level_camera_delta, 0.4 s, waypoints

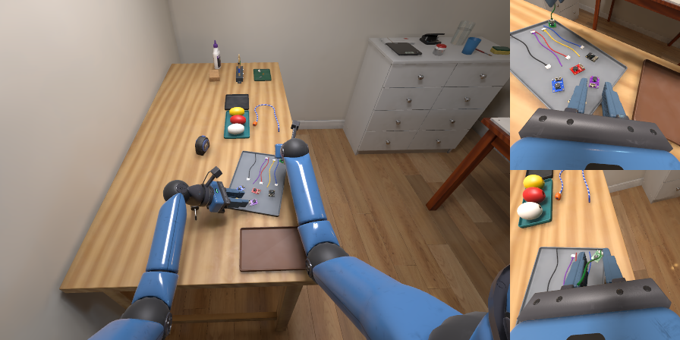R 116 623 706, -1 67 74, 100 0 1, 30. L -44 662 508, 80 52 30, 35 0 -94, 30. Camera 707, 0 72 70, 100 0 0

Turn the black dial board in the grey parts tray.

R495522425500500500500 L500500500
